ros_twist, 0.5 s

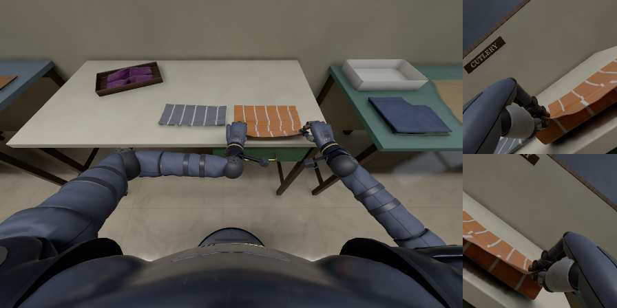R 555 -305 906, 69 12 -71, 70 12 70, 0, tips 15 42 125, 25 48 125, 6 48 126, -10 43 56, -22 42 51. L 554 -43 905, 69 -8 -72, -71 8 -70, 0, tips 15 -42 125, 22 -49 125, 6 -49 126, -10 -43 56, -22 -42 51. Base. Head 0 57. Camera 119 0 1404, 54 0 -84, 0 -100 0

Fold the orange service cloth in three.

right_twist: {linear: {x: 0.061, y: -0.003, z: 0.058}, angular: {x: -0.11, y: 0.60, z: -0.02}}
right_gripper: {position: 0.000}
right_thumb: {thumb_x: 0.000, thumb_y: 0.000, thumb_z: 0.000}
right_index: {index_x: 0.000, index_y: 0.000, index_z: 0.000}
right_middle: {middle_x: 0.000, middle_y: 0.000, middle_z: 0.000}
right_ring: {ring_x: 0.000, ring_y: 0.000, ring_z: 0.000}
right_little: {little_x: 0.000, little_y: 0.000, little_z: 0.000}
left_twist: {linear: {x: 0.063, y: -0.001, z: 0.063}, angular: {x: 0.07, y: 0.61, z: 0.00}}
left_gripper: {position: 0.000}
left_thumb: {thumb_x: 0.000, thumb_y: 0.000, thumb_z: 0.000}
left_index: {index_x: 0.000, index_y: 0.000, index_z: 0.000}
left_middle: {middle_x: 0.000, middle_y: 0.000, middle_z: 0.000}
left_ring: {ring_x: 0.000, ring_y: 0.000, ring_z: 0.000}
left_little: {little_x: 0.000, little_y: 0.000, little_z: 0.000}
cmd_vel: {linear: {x: 0.000, y: 0.000}, angular: {z: 0.000}}
head: {pan: 0.00, tilt: 0.00}
